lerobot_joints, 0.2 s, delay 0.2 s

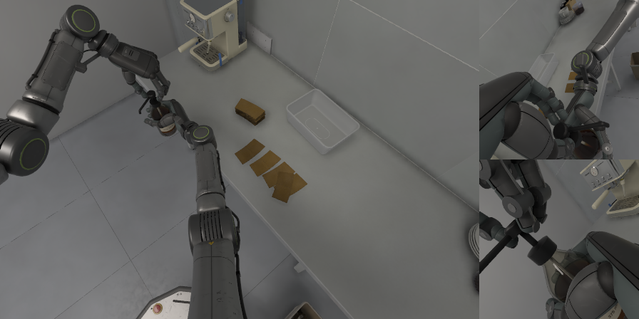R joints 43 -6 39 86 -36 -11, 800 116 170, 0 97 -23, 100 0 0, 17, tips 17 30 145, 24 71 147, 6 60 147, -15 71 144, -33 105 130. L joints 65 8 43 50 -95 -72, 795 69 283, 1 -1 -100, 0 100 -1, 30, tips 19 -30 148, 28 -78 149, 8 -78 149, -12 -51 66, -26 -50 61. Torso joints 877. Camera 260 -273 900, 47 7 -88, 9 -100 -3
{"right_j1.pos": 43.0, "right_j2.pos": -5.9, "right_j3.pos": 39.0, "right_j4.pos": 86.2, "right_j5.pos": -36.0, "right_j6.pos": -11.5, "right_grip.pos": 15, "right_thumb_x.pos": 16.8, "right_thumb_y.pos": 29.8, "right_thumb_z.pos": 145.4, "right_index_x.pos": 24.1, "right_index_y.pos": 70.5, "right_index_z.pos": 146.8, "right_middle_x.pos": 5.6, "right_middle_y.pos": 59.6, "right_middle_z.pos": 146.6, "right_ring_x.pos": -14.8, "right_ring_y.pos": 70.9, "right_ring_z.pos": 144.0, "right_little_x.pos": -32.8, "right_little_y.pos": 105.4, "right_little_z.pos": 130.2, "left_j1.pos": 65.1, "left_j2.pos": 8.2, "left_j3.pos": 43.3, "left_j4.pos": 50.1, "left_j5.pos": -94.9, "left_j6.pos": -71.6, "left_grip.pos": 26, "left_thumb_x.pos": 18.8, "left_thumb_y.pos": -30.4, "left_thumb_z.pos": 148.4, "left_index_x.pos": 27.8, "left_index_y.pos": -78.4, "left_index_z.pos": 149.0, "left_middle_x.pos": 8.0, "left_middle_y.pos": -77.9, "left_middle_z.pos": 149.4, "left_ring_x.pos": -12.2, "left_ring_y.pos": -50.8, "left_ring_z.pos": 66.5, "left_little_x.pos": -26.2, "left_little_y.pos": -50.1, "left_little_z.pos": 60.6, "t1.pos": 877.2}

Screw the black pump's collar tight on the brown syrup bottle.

{"right_j1.pos": 41.5, "right_j2.pos": -6.5, "right_j3.pos": 42.2, "right_j4.pos": 81.5, "right_j5.pos": -33.9, "right_j6.pos": -7.3, "right_grip.pos": 2, "right_thumb_x.pos": 20.8, "right_thumb_y.pos": 53.9, "right_thumb_z.pos": 139.8, "right_index_x.pos": 23.8, "right_index_y.pos": 58.5, "right_index_z.pos": 143.5, "right_middle_x.pos": 5.3, "right_middle_y.pos": 56.9, "right_middle_z.pos": 145.1, "right_ring_x.pos": -14.7, "right_ring_y.pos": 68.6, "right_ring_z.pos": 143.4, "right_little_x.pos": -32.2, "right_little_y.pos": 105.6, "right_little_z.pos": 129.9, "left_j1.pos": 58.4, "left_j2.pos": 7.5, "left_j3.pos": 63.2, "left_j4.pos": 42.4, "left_j5.pos": -93.1, "left_j6.pos": -45.0, "left_grip.pos": 37, "left_thumb_x.pos": 18.4, "left_thumb_y.pos": -25.6, "left_thumb_z.pos": 148.1, "left_index_x.pos": 27.8, "left_index_y.pos": -85.4, "left_index_z.pos": 149.0, "left_middle_x.pos": 8.0, "left_middle_y.pos": -85.5, "left_middle_z.pos": 149.4, "left_ring_x.pos": -12.2, "left_ring_y.pos": -48.5, "left_ring_z.pos": 74.0, "left_little_x.pos": -25.2, "left_little_y.pos": -46.7, "left_little_z.pos": 68.9, "t1.pos": 877.3}
